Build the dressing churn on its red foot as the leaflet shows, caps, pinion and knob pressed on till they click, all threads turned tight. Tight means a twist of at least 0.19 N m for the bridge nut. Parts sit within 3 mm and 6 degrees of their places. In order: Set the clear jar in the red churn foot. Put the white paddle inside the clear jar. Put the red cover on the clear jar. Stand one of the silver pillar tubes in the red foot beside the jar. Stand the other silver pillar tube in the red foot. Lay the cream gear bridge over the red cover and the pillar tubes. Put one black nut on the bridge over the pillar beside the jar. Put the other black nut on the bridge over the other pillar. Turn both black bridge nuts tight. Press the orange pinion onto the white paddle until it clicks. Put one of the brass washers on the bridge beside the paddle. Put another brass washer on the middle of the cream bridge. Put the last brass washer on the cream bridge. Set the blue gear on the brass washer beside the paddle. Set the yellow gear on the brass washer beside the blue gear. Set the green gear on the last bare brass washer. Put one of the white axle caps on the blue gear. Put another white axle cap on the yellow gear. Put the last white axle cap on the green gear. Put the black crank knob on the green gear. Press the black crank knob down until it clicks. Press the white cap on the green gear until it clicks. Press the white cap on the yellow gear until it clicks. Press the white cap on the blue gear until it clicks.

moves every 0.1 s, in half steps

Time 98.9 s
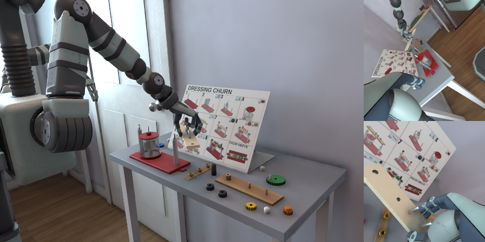C516 R497578480500600499598500517034t514516604i520564605m505563605r492537547e431481442 L384562585500600500419500559080t512511603i520410604m505411605r492466555e326512552

R437482583501462502500e511496481
R439482581503462501500e511498491
R438484580503462501500e513502498
R436484581501462502500e519504504
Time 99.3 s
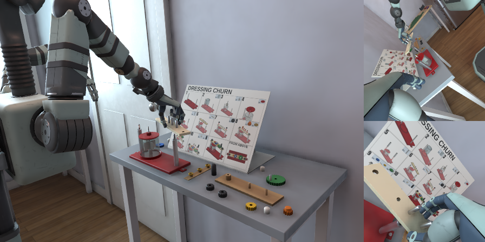C516 R483574499500600500589500545034t514516604i520564605m505563605r492537547e433481439 L384563585500600500419500559080t512511603i520410604m505411605r492466555e326512552

R438486580500464500500e532508508
R442488575500464500500t500523494e540512514
R455504559501472502500e533514524
R469522540501480502500e517514532
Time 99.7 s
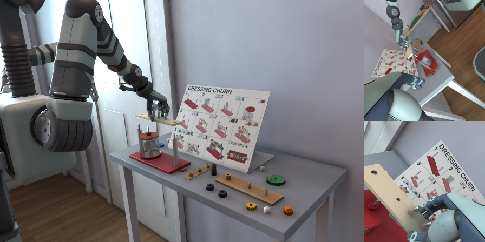C516 R470573515499600499575501566034t513516604i520563605m505563605r492537547e439483442 L384562585500600500419500559080t512511603i520410604m505411605r492466555e326512552

R482530519e509514532
R492528506502496499500e507512524
R497518499
hold
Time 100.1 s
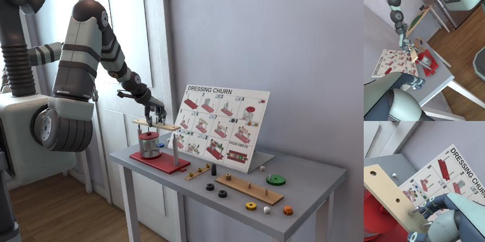C516 R468579518500600500572500569034t512516604i520563605m505563605r492537547e440485447 L384563585500600500419500559080t512511603i520410604m505411605r492466555e326512552

hold
hold
Rt503523494
hold
R501496494
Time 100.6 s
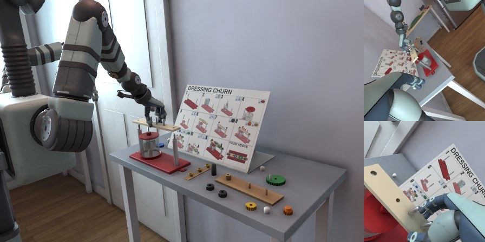C516 R468579518500600500572500569034t513516604i520563605m505563605r492537547e440485447 L384562585500600500419500559080t512511603i520410604m505411605r492466555e326512552

hold
hold
hold
R499500496501500502500
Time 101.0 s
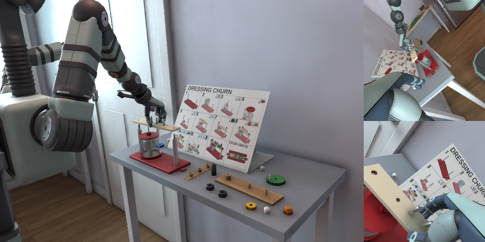C516 R468579518500600500572500569034t513516604i520563605m505563605r492537547e440485446 L384562585500600500419500559080t512511603i520410604m505411605r492466555e326512552

R499504496502498503500
R501508497
R501510497
R501508497
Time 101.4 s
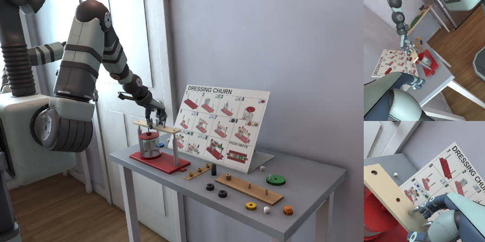C516 R468581518498600501572501570034t513516604i520563605m505563605r492537547e442485447 L384562585500600500419500559080t512511603i520410604m505411605r492466555e326512552

R498506497
R498504497
R501504497
R501504497
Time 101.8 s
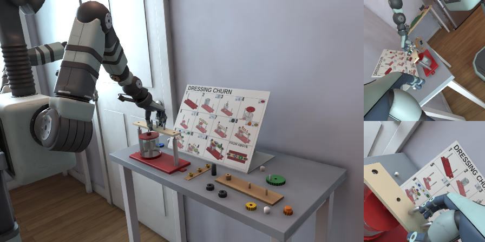C516 R468583518498600501571501570034t513516604i520563605m505563605r492537547e442486448 L384562585500600500419500559080t512511603i520410604m505411605r492466555e326512552

R501508497
R499510496
R499510496
R499508498
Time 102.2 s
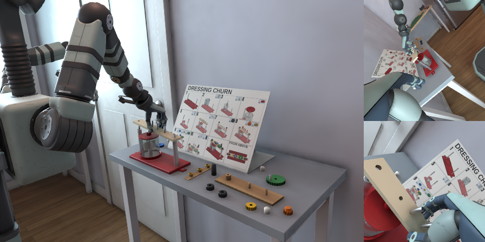C516 R468585518498600501572500570034t513516604i520563605m505563605r492537547e443487449 L384562585500600500419500559080t512511603i520410604m505411605r492466555e326512552

R499496496
R499496496
hold
hold
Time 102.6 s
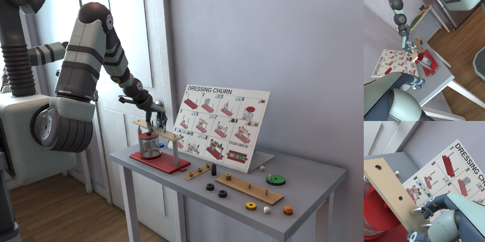C516 R468584518498600501572501570034t513516604i520563605m505563605r492537547e443487449 L384563585500600500419500559080t512511603i520410604m505411605r492466555e326512552

hold
hold
R499498498
R499498498503500501500
hold
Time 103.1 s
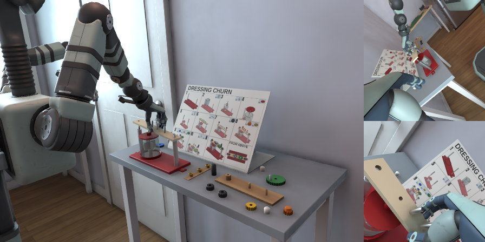C516 R468584518498600501572500570034t513516604i520563605m505563605r492537547e443486449 L384562585500600500419500559080t512511603i520410604m505411605r492466555e326512552

R499504498
R499508498
R499498498
hold
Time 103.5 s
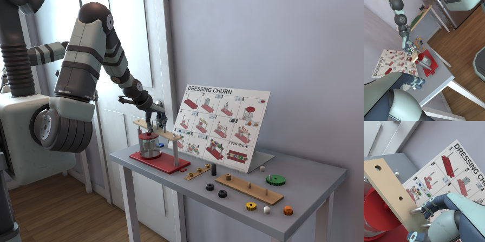C516 R468584518498600502572500570034t513516604i520563605m505563605r492537547e443487449 L384562585500600500419500559080t512511603i520410604m505411605r492466555e326512552

hold
hold
hold
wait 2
R501498497499500498500
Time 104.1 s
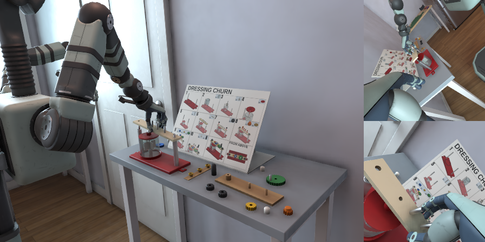C516 R468584518498600502572500570034t513516604i520563605m505563605r492537547e443487449 L384562585500600500419500559080t512511603i520410604m505411605r492466555e326512552

R501498494
R501502494
R502506496
R499510496
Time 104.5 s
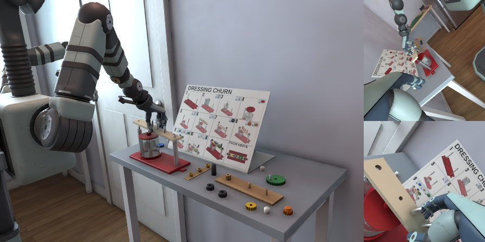C516 R468585518499600502572500570034t513516604i520563605m505563605r492537547e443487449 L384562585500600500419500559080t512511603i520410604m505411605r492466555e326512552

R499496496
hold
hold
hold
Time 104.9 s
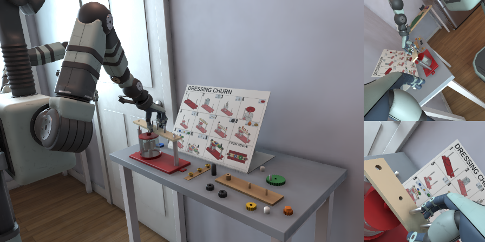C516 R468584518499600501572500570034t513516604i520563605m505563605r492537547e443487449 L384563585500600500419500559080t512511603i520410604m505411605r492466555e326512552

R499498496
hold
hold
R501498497
R501500497
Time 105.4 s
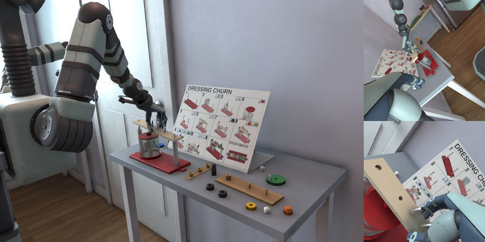C516 R468584517499600501572500570034t513516604i520563605m505563605r492537547e443486449 L384562585500600500419500559080t512511603i520410604m505411605r492466555e326512552

R501504497
R501508497
R501498497
hold
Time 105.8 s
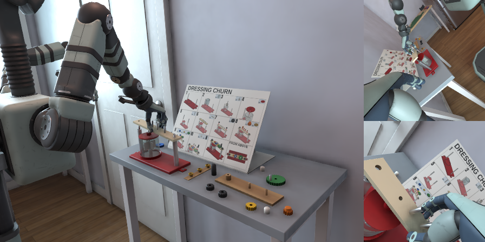C516 R468584518499600501572500570034t513516604i520563605m505563605r492537547e443487449 L384563585500600500419500559080t512511603i520410604m505411605r492466555e326512552

R501498497
hold
hold
hold
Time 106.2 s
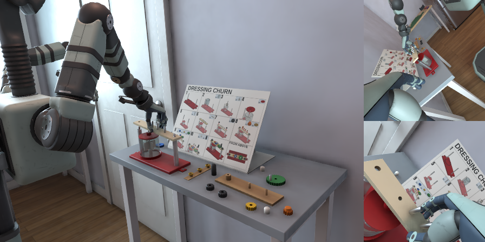C516 R468585518499600501572500570034t513516604i520563605m505563605r492537547e443487449 L384563585500600500419500559080t512511603i520410604m505411605r492466555e326512552

hold
hold
R499498498
R499502498t502523494i498488497
R498506497
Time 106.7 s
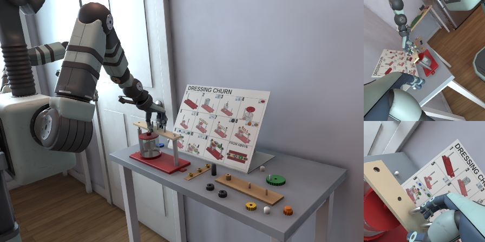C516 R468585518499600501572500570034t513516604i520563605m505563605r492537547e443487449 L384562585500600500419500559080t512511603i520410604m505411605r492466555e326512552

R498508497
R501508497
R501508497
R501506497
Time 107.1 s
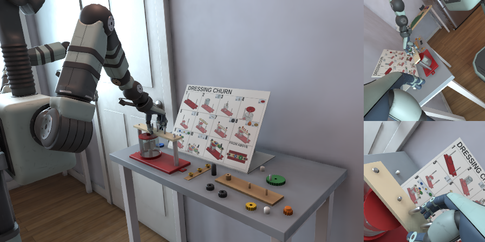C516 R468587518499600501571500570034t513516604i519563605m505563605r492537547e443488450 L384563585500600500419500559080t512511603i520410604m505411605r492466555e326512552

R499506496
R501498497
hold
R501498497
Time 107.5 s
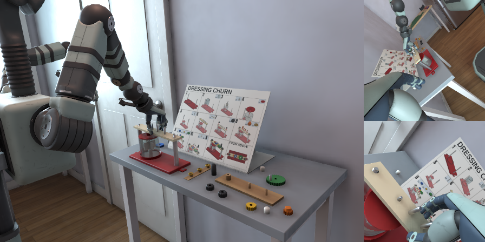C516 R468587518499600501571500570034t513516604i519563605m505563605r492537547e443488451 L384563585500600500419500559080t512511603i520410604m505411605r492466555e326512552

hold
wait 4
R502500496
R499500496
R495500496
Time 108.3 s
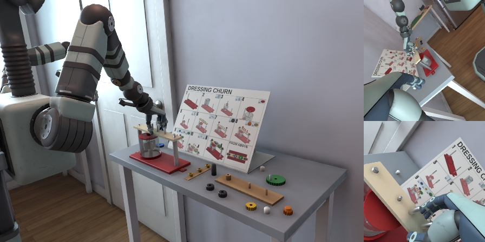C516 R468587518499600501571500570034t513516604i519563605m505563605r492537547e443488451 L384562585500600500419500559080t512511603i520410604m505411605r492466555e326512552

hold
R501500497
R501500497
R501502497
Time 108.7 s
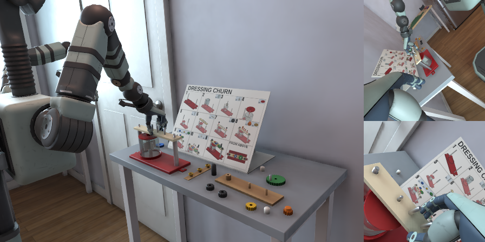C516 R468588518499600501571500570034t513516604i519563605m505563605r492537547e443488451 L384563585500600500419500559080t512511603i520410604m505411605r492466555e326512552

hold
R501502497
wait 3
Rt501518496i500491498m500491497
Rt500507499i500496499m500497499
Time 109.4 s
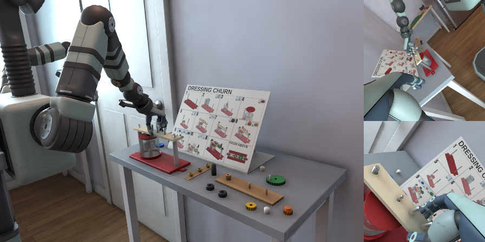C516 R468588518499600501572500570035t513516604i519563605m505563605r492537547e443488451 L384563585500600500419500559080t512511603i520410604m505411605r492466555e326512552

Rt500499500i500501500m500501500
hold
R499498496m500501500
R499492496t500499500i500501500
R499478496t500498500i500503500m500503500
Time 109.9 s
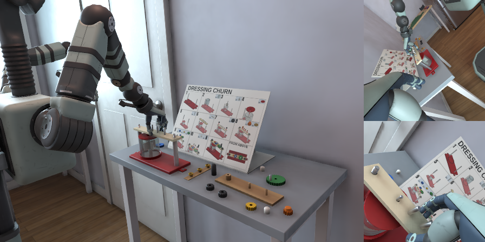C516 R468587518499600501572500570039t513513604i519565605m505565605r492537547e443488451 L384563585500600500419500559080t512511603i520410604m505411605r492466555e326512552

R501462497t500493500i500507500m500506500r500499502
R501446494r500499504
R506438487501496502500t500502500i501498500m500498500r500497509
R521454470501486502500t500507500i501496500m500497500r500498507
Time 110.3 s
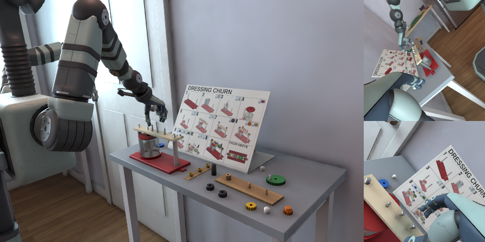C516 R469576516498600502570500572046t513510604i520569605m505568605r492534553e442484443 L384563585500600500419500559080t512511603i520410604m505411605r492466555e326512552

R538478448500476500500t501514499i500493500m500494500r500499503
R551498428499468498500t500502500i500499500m500499500r500500501
R557510419500462500500t500503500i500498500m500498500
R557516416500460500500t499495500m500500501r500500501
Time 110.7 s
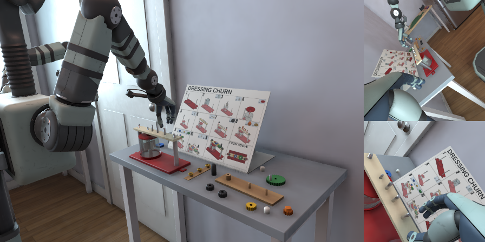C516 R480576501498600501550500587036t513517604i520565605m505565605r492534555e454484426 L384562585500600500419500559080t512511603i520410604m505411605r492466555e326512552

R558520414499460498500
R556528417499460498500
R554536419499460498500t500499500
R555546420499462498500i500501500
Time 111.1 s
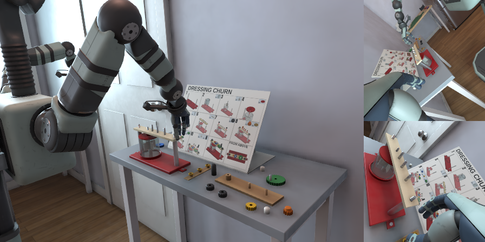C516 R493583484498600500522500597039t513513604i520565605m505565606r492534555e467491407 L384562585500600500419500559080t512511603i520410604m505411605r492466555e326512552

R553552424499462498500
R553554424499462498500
R553554424501464497500
R553554424499464498500
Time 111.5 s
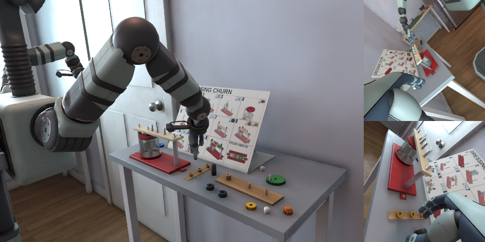C516 R505595467499600500495500600039t513514604i520565605m505565606r492534555e476502397 L384562585500600500419500559080t512511603i520410604m505411605r492466555e326512552

R551556428499464498500
R541558442500472500500
R527558458500480500500
R513548477
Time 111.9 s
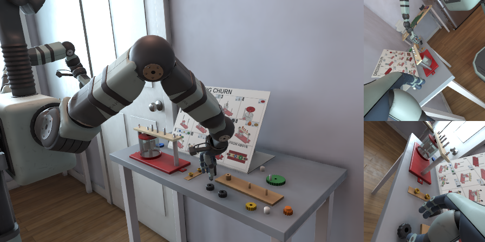C516 R512606457499600500477500597039t513514604i520565605m505565606r492534555e483511396 L385562585500600500419500559080t512511603i520410604m505411605r492466555e326512552

R503536491501496497500e518526502
R499518498e510516501
Re504506502
hold
hold
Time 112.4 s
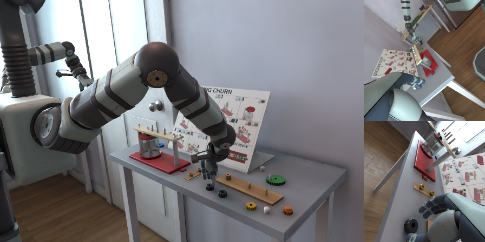C516 R513611456500600500475500597039t513514604i520565605m505565606r492534555e485514396 L384562585500600500419500559080t512511603i520410604m505411605r492466555e326512552

hold
hold
hold
R497498499
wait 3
R500504500
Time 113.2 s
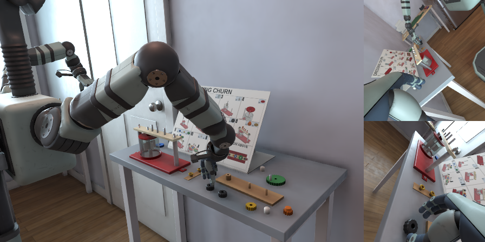C516 R513611456500600500476500597039t513514604i520565605m505565606r492534555e485514396 L384562585500600500419500559080t512511603i520410604m505411605r492466555e326512552

R502510499
R501516497
R499518498t500501500i500498500m500497499
R499516498t500504500i500495500m500495499
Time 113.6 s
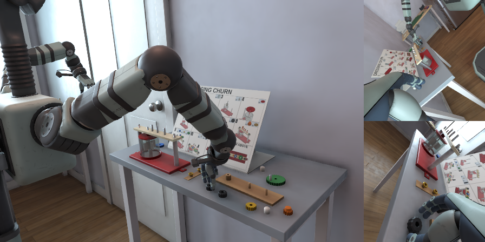C516 R513615456500600500475500597037t513514604i520565605m505564605r492534555e486516397 L384562585500600500419500559080t512511603i520410604m505411605r492466555e326512552

R499512498i500498500m500497499
R499508498t500501500m500499500
Ri500501500
R499500498t500505500i500497500m500498500r500500499
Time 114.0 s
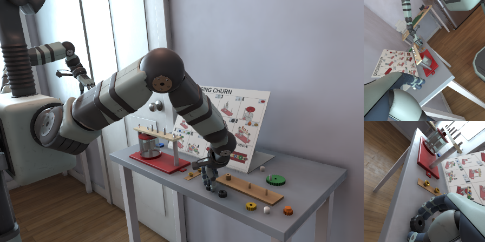C516 R513617456500600500476500597033t513516604i520563605m505562605r492534555e487517398 L384562585500600500419500559080t512511603i520410604m505411605r492466555e326512552

Rt500501500i500499500m500499500r499500500
Rt500503500i500496500m500496500r500500501
Rt500504500i500496500m500496500r500500501
Ri500496500m500496500
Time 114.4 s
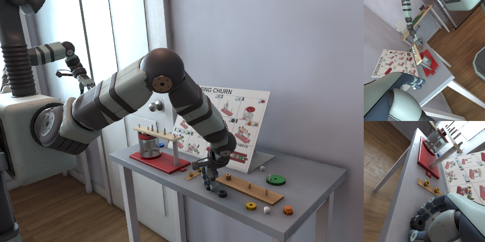C516 R513617456500600500476500597025t513520604i520558605m505558605r492534556e487517398 L384562585500600500419500559080t512511603i520410604m505411605r492466555e326512552

Rt500504500i500495500m500496500
Rt500501500i500496500m500496500
Rt500499500i500495500m500501500
Rt500506498i500499499m500499499r500500499
Rt501513497i499497499m500496498r500500498
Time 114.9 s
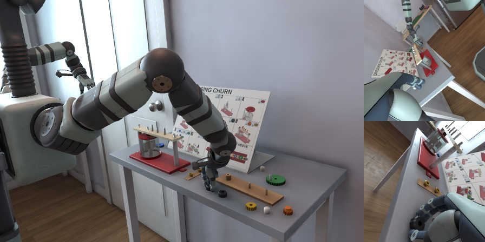C516 R513617456500600500476500597022t513520604i520555605m505556605r492534556e487517398 L384562585500600500419500559080t512511603i520410604m505411605r492466555e326512552

Rt501516496i499496498m500494498r500500497
Rt501510498m500495499
Rr500500498
Rm500494498r500500498
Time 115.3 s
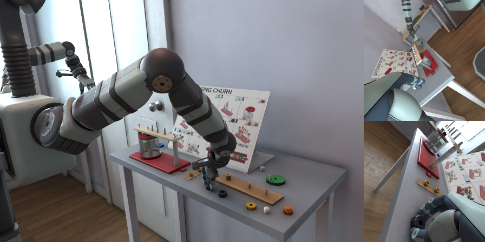C516 R513617456500600500476500597020t513523604i520556605m505556605r492534553e487517398 L384562585500600500419500559080t512511603i520410604m505411605r492466555e326512552

Rt501510497r500500498
Rt501511497r500500498
R498496501i499494499r500500498
R497482502498498501500t501512497r500500498
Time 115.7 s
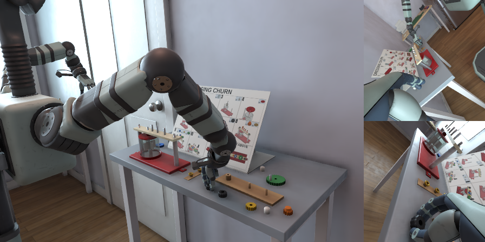C516 R513616456500600500475500597020t513523604i520556605m505556605r492534550e487517398 L384562585500600500419500559080t512511603i520410604m505411605r492466555e326512552

R492466506500496500500m500494498r500501498
R485454517500492500500r500501498
R474446529500486500500
R462438547500476500500t502513496r500501499
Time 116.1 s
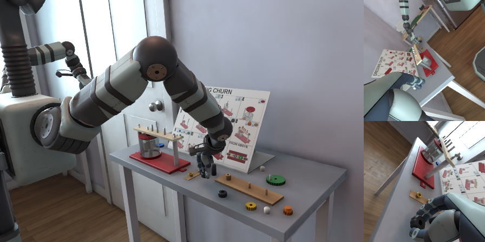C516 R509606461500600500467500594020t513523604i520556605m505556605r492535548e484511399 L384562585500600500419500559080t512511603i520410604m505411605r492466555e326512552

R450434562500470500500
R446436567500468500500i499493498m500493497r500501499
R446434567500466500500t501513496
R445434565500466500500
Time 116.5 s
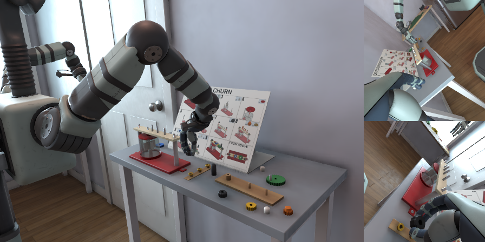C516 R498592476500600499445501583020t513523604i520556605m505555605r492536547e480503408 L384562585500600500419500559080t512511603i520410604m505411605r492466555e326512552

R444434568500466500500t501514496
R444440568500466500500
R444446571501466502500
R442458575501464502500
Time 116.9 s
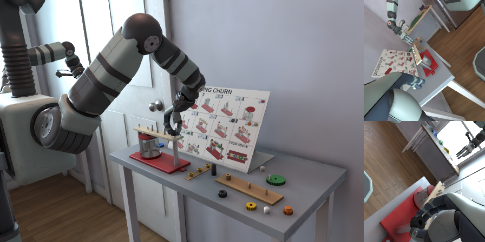C516 R485579492500600499425500566020t513523604i520555605m505555605r492536547e476498419 L384562585500600500419500559080t512511603i520410604m505411605r492466555e326512552

R440468576500462500500
R438476577500462500500
R437482578501462502500
R438488577501462502500
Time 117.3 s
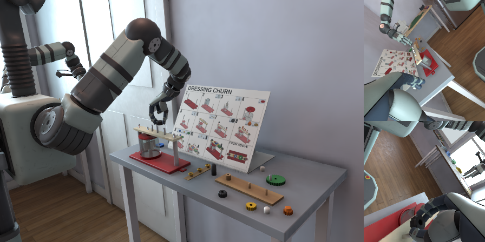C516 R472574509500600499409500542020t513523604i520555605m505555605r492536547e475499435 L384563585500600500419500559080t512511603i520410604m505411605r492466555e326512552

R437492578501460502500
R437494578502460499500
R438494577502462499500
R437494578501462502500
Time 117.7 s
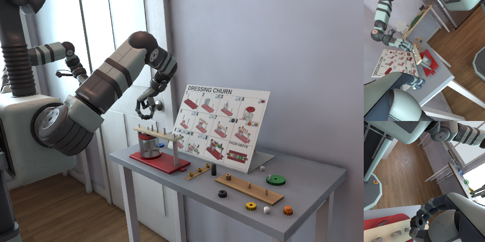C516 R458573527500600499401500513020t513523604i520555605m505555605r492536547e471506454 L384563585500600500419500559080t512511603i520410604m505411605r492466555e326512552

R441498573501464502500
R452512558500470500500
R469526540502480499500
R483532518503490501500
